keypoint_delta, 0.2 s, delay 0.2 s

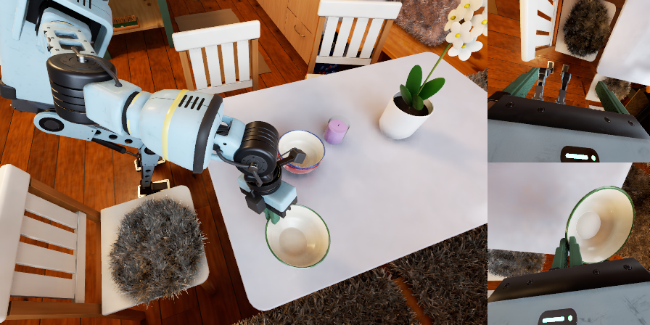R 63 529 211, 20 96 -18, 72 -27 -64, 5. L -174 335 901, 0 100 0, 32 0 -95, 110. Camera 1391, 0 83 56, 100 0 0

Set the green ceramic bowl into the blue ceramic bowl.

R516467584505499496498502503 L500500500
